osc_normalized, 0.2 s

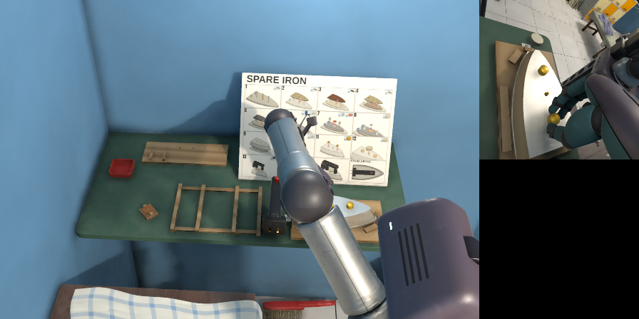R 453 -207 921, 0 0 -100, -99 -16 1, 12, tips 15 31 125, 24 58 126, 6 58 126, -10 40 66, -22 39 59. Base. Camera -202 623 2014, 56 -48 -67, -66 -75 0

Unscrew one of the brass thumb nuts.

[0.005, 0.000, 0.001, -0.004, -0.010, 0.425, 1.00, 0.006, 0.060, -0.019, -0.007, -0.035, -0.016, 0.001, -0.027, -0.010, 0.001, 0.002, -0.021, 0.005, 0.000, -0.020, 0.000, 0.000, 0.000]
